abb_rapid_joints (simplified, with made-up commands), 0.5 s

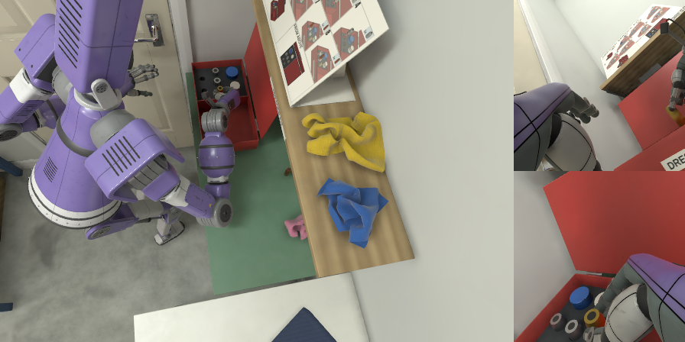R joints 43 32 -39 129 18 -58 91, 467 13 126, 16 80 -57, 97 -22 -4, 9, tips 16 29 124, 16 61 125, 7 45 63, -10 43 56. L joints -34 12 9 129 -5 38 19, 285 200 101, 90 -22 -38, -36 9 -93, 96, tips 15 12 123, 21 -106 124, 4 -106 125, -13 -107 122. Torso joints 419. Base. Camera 43 -539 1113, 30 21 -93, 76 -64 11
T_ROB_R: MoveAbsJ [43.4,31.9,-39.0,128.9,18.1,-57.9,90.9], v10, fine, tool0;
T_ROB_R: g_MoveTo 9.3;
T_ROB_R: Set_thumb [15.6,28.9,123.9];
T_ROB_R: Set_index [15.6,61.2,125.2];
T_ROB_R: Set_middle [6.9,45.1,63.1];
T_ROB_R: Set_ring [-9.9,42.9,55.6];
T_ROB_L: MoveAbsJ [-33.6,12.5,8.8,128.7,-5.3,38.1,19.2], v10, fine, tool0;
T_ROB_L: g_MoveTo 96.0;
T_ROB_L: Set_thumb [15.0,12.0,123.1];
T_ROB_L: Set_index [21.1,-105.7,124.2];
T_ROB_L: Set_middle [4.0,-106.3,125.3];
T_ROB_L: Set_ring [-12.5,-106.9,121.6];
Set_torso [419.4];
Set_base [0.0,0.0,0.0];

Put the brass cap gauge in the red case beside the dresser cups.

T_ROB_R: MoveAbsJ [44.9,24.8,-42.1,124.2,10.8,-59.5,92.4], v80, fine, tool0;
T_ROB_R: g_MoveTo 0.0;
T_ROB_R: Set_thumb [18.6,44.9,118.9];
T_ROB_R: Set_index [18.4,45.9,120.2];
T_ROB_R: Set_middle [6.9,45.2,63.1];
T_ROB_R: Set_ring [-9.9,43.0,55.5];
T_ROB_L: MoveAbsJ [-33.6,12.5,8.9,128.8,-5.3,38.2,19.2], v10, fine, tool0;
T_ROB_L: Set_middle [4.0,-106.2,125.3];
